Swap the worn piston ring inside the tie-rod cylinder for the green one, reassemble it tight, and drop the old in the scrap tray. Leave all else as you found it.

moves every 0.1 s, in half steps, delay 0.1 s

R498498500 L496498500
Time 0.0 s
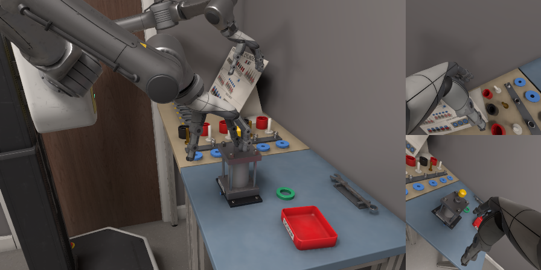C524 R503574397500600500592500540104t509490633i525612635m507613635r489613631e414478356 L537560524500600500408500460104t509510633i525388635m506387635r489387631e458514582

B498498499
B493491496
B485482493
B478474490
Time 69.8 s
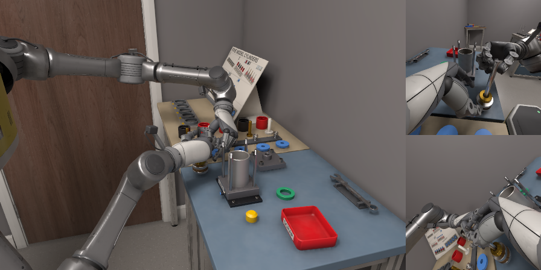C524 R494589450505507600600500494007t516537634i526560635m507560635r489547560e425621333 L500609456448579466445500583031t513483634i516418635m507453580r489457571e432555519

Rt501516495 L467512480r500500501
Rt501516495 L479504487500500500500m500500502e498500504
Rt501516495
Rt501516495
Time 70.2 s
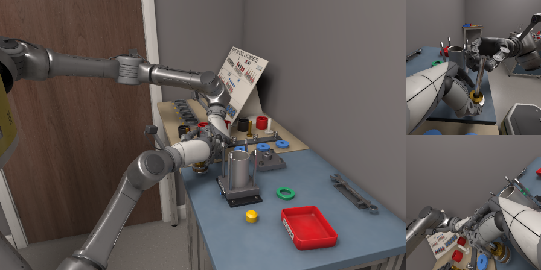C524 R494589450505507600600500495007t516537634i526560635m507560635r489547560e425621333 L495611453448579467446500584031t513482634i516416636m507453581r489457572e429557522

Rt501516494
Rt501516494
Rt501516494
Rt501516495 L498498500
Rt501516495 L498498502
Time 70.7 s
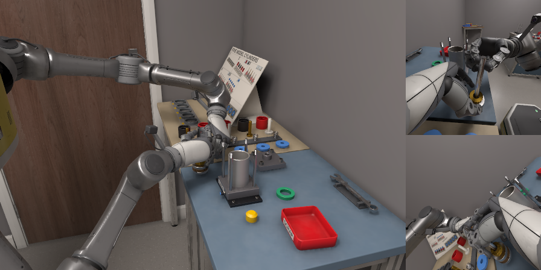C524 R494589450505507600600500495007t516537634i526560635m507560635r489547560e425621333 L495611453448579466446500584031t513482634i516416636m507453581r489457572e429556522

R498498500t501516495
Rt501516495
Rt501516495
Rt501516495
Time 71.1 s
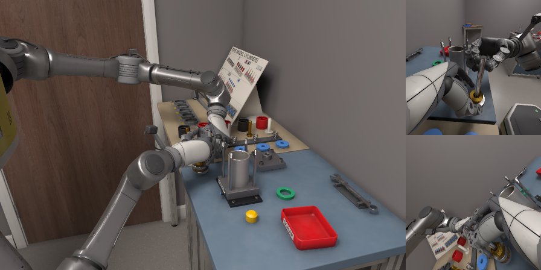C524 R494589450505507600600500495007t516537634i526560635m507560635r489547560e424621333 L495611453448579466446500584031t513482634i516416636m507453581r489457572e429556522

Rt501516495
Rt501516495 L496498498
Rt501516495 Lt501495500i500504500
Rt501516495 L496498498t501494500i500506500
Rt501516495 Lt501494500i500506500
Rt501516494 Lt501495500i500506500
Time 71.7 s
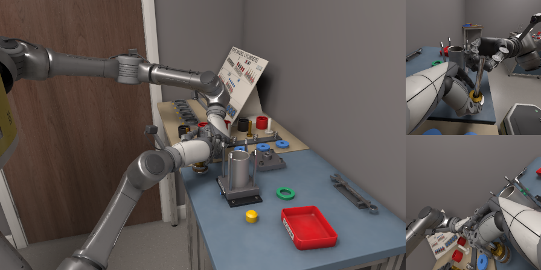C524 R494589450505507600600500495007t516537634i526560635m507560635r489547560e425621333 L495611453448579466446500584025t514478634i516420636m507453581r489457572e429556523

Rt501516494 Li500506500
Rt501516495 Lt500501500i500507500
Rt501516495 Li500507500
Rt501516495 Li500507500
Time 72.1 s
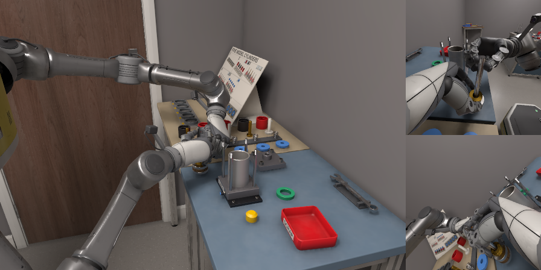C524 R494589450505507600600500495007t516537634i526560635m507560635r489547560e425621333 L495611453448579466446500584020t514476634i516427636m507453581r489457572e429556523

Rt501516495 Lt500498500i500503499
Rt501516495 Lt501491498i501509497m500500498r500500498
Rt501516495 Lt501484497i502514495m500500496r500500497
Rt501516495 Lt502482496i503518495r500500497
Rt500508497i499496498m499496498 L498498500t501483496i503517495m500500496r500500497
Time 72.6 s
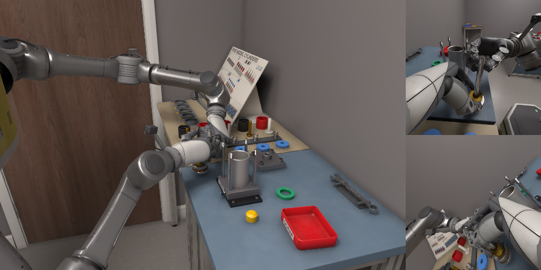C524 R494589450505507600600500495007t516537634i526560635m507560635r489547560e424621333 L495611453448579466446500584017t514475634i516430635m507453578r489457570e429556523

Rt500500499i500499500m500499500 Lt501483496i503518495m500500497r500500497
Rt500499500i500501500m500501500 Lt501483496m500500497r500500497
Lt501483496m500500497r500500497
Rt500501500i500502500m500502500 Lt501483496m500500497r500499497
Rt500499500 Lt501483496m500500497r500499497
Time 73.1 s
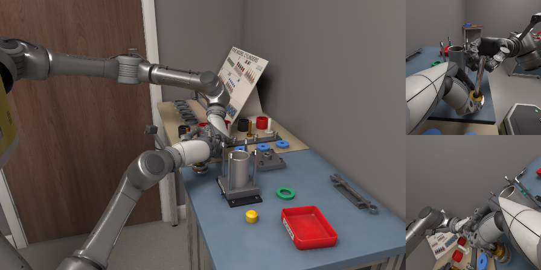C524 R494589450505507600600500494011t516534634i526561636m507561635r489547560e425621333 L495611453448579466446500584017t514474634i517430636m507453573r489457565e429556523

Rt499496500i500505500m500505500 Lt501483496m500500497r500499497
Rt499492500i500510500m500510500r500498505 Lt501483496m500500497
Rt498490500i500513500m500512500r500497507 Lt501483496i502517494m500499497r500499498
Rt498489500i500513500m500513500r500497507 Lt501483496
